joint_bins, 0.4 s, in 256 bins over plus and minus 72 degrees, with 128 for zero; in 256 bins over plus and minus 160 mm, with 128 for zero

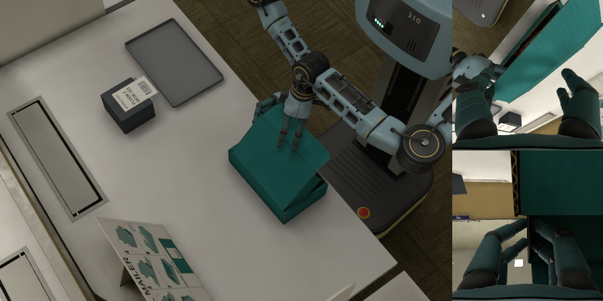R joints 33 43 -98 112 -60 -86 20, 444 -138 870, 100 -3 -4, 3 100 -2, 0, tips 19 -6 130, 19 8 131, -19 8 130, -19 -6 130. L joints 78 11 -84 100 69 -94 -53, 419 -47 951, 18 -2 -98, 76 64 13, 104, tips 18 60 131, 19 -60 131, -19 -65 129, -19 60 131. Torso joints 711. Base. Camera 1069 490 2316, -31 -38 -87, -76 65 -2

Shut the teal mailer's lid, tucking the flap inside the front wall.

128 128 128 128 128 128 128 0 128 128 128 128 128 128 128 128 128 128 128 128 128 126 133 114 140 125 117 237 128 128 128 128 128 128 128 131 129 128 128 128 128 128 128 128
